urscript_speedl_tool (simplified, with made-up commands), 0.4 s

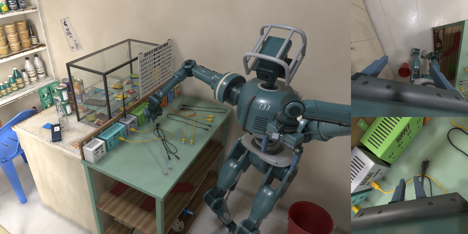R -139 939 1449, -17 91 39, 92 0 39, 23. L 369 626 742, 0 100 0, -58 0 82, 110. Base. Camera 1800, 1 53 85, 100 -2 0

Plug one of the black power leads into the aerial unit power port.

right: speedl(in_tool([0.024, 0.097, 0.029, -0.22, 0.00, 0.47]), a=5)
right: rq_move(202)
left: speedl(in_tool([0.000, 0.000, 0.000, 0.00, 0.00, 0.00]), a=5)
left: rq_move(0)
set_base([0.000, 0.000, 0.000])
